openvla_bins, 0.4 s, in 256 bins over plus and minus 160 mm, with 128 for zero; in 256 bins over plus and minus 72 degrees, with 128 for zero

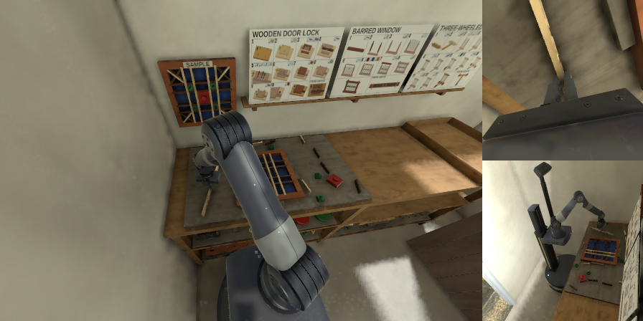R -159 140 846, 1 66 75, 99 10 -10, 9. Base. Head -8 48. Camera 769, 0 -67 -74

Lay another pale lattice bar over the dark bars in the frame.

157 94 106 128 126 123 0 128 128 128 128 128
